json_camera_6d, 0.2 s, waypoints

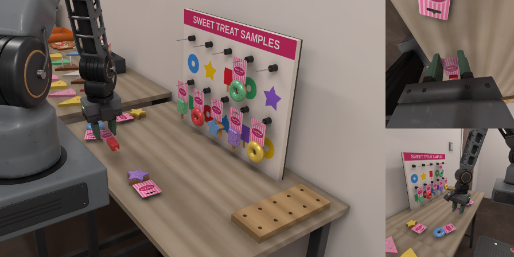R -244 7 1144, -1 85 52, 87 -25 43, 33. Camera 571, 3 -90 -43
{"arm": {"position": [-0.244, 0.007, 1.144], "rotation": [-0.491, -0.459, 0.740, 0.871, -0.245, 0.425], "gripper": 0.033}}

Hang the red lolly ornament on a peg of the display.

{"arm": {"position": [-0.224, -0.017, 1.130], "rotation": [-0.375, -0.560, 0.739, 0.927, -0.244, 0.285], "gripper": 0.029}}
